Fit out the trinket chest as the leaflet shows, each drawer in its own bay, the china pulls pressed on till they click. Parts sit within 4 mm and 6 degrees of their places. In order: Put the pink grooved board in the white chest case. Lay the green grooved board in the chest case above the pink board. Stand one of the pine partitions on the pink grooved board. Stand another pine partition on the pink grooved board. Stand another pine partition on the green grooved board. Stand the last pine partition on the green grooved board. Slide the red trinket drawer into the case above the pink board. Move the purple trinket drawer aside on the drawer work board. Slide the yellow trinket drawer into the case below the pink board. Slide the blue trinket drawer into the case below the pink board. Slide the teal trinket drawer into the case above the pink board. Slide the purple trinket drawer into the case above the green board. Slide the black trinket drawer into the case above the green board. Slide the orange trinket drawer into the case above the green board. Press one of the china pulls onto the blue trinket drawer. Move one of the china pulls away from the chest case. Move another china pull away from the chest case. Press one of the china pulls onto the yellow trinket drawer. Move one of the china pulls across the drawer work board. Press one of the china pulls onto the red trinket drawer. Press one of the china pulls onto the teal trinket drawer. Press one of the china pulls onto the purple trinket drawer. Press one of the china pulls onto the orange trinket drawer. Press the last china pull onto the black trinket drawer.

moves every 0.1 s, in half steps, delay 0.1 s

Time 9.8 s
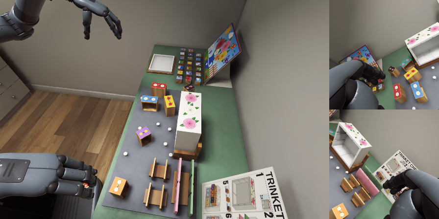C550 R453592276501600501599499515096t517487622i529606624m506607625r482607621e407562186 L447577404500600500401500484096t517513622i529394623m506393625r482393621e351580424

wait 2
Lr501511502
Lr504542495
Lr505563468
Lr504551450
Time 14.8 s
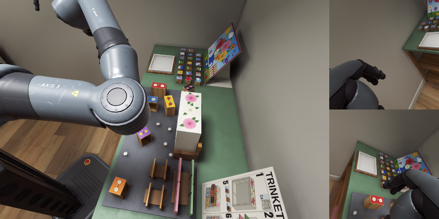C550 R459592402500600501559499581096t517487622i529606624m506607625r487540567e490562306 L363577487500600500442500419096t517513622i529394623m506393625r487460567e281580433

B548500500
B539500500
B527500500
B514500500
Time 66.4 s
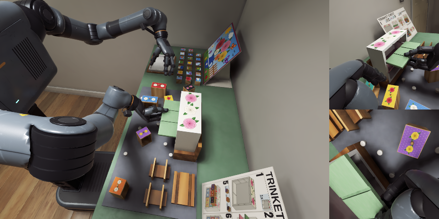C550 R508640361598503519497600497004t517535623i524555625m506555625r486542557e463567283 L501624418472591470427500568096t517511622i528400625m506394625r487460567e412603458

hold
hold
hold
hold
R500498500
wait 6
Rm500487493
hold
hold
hold
R512500497
R530500496
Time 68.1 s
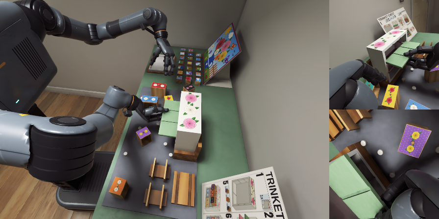C550 R509640361598504519497600497004t517535623i524556625m506555625r486542557e463567283 L501624418472591470427500568096t517511622i528400625m506394625r487460567e412603458

R543500494
R550500493
R550500493
R548500494500498500500
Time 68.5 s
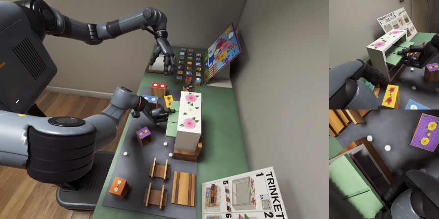C550 R518640360598503518497600497004t517535623i524555625m506555625r486542557e464566282 L501624418472591470427500568096t517511622i528400625m506394625r487460567e412603458

R536500494
R526500496
R512500497
hold
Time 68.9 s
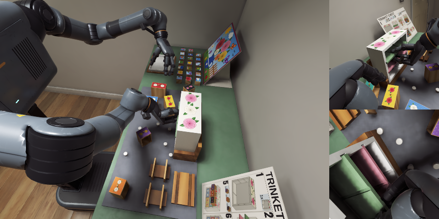C550 R526640359598503519497600497004t517535623i524555625m506555625r486542557e464566282 L501624418472591470427500568096t517511622i528400625m506394625r487460567e412603458

R500500500
hold
Rt504525490i499484493m500489495
Rt501510497i500494498m500496498
Rt500499500i500501500m500501500
Rt500499500i500501500
Rt500499500i500502500m500502500
